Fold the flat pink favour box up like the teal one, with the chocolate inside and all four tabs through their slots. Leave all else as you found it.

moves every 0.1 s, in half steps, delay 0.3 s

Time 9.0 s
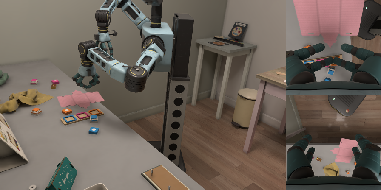C525 R447623649502600502560500420102t519441631i519559631m481559631r481441631e465551721 L434648585494599512590501543030t519522609i519476609m481493610r481506610e493615532

R521504509500488498500 L533490578502464500500t500495500i500505500e454498525
R517502509500490498500 L525492560502470500500t500495500i500505500e463488519
L517496537502480498500t500495500i500505500e476490513
R508500503 Lt500495500i500505500
L503498505t500495500i500505500
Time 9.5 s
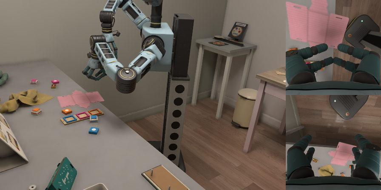C525 R452624651502600502567500426102t519441631i519559631m481559631r481441631e466551723 L441646604490599510577501564015t519514609i519483609m481493610r481506610e483617538

Lt500495500i500505500
Lt500495500i500505500
Lt500497500i500505500
Li500505500
Lt500499499i500502499m500503498r500497498
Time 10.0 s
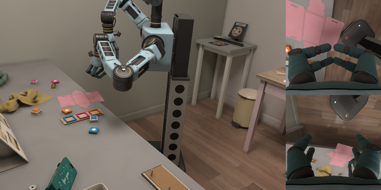C525 R453625651503600502568500427102t519441631i519559631m481559631r481441631e466551723 L443645607491599510573500569000t519506609i519490609m481493610r481506610e482616539

R503498505 Lt500498498i500502497m500504497r500496497
Li500502497
Li500502498
Lr500497498
Lm500503498
hold
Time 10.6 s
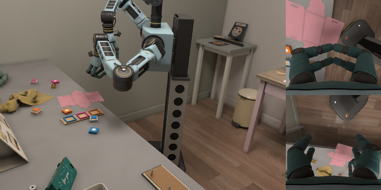C525 R454624652503600502568500427102t519441631i519559631m481559631r481441631e466551724 L443645607491599510573500569000t519505609i519492609m481494610r481506610e482616539

L499504496498502500500t500501501i500499500m500500499r500500499
L494510485498506500500t500513506i500489505m500488505r500512505
L489522468496510497500t500525509i500476510m500474509r500527509
L483532451494514497500t500527509i500473509m500470509r500530509
L479540438493518495500t500522505m500477505
L476542434493520495500m500488502
L476544432493520495500t500505500r500505500
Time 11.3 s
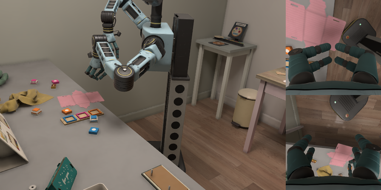C525 R454624652503600502568499427102t519441631i519559631m481559631r481441631e466551724 L441648604492599509576500566025t519521616i519479615m481480616r481520616e485616537

L476544434492520497500
L476544434490522497500r500500499
L476542432490522497500r500499500
L479538440490518497500
L483532451492514497500
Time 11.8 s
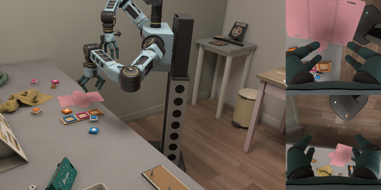C525 R454624652503600502568500427102t519441631i519559631m481559631r481441631e466551724 L435658588497600505585500553057t519537619i519463619m481463619r481537619e491615533

L489520468494510499500
hold
L501502496
L502500500500500500500
hold
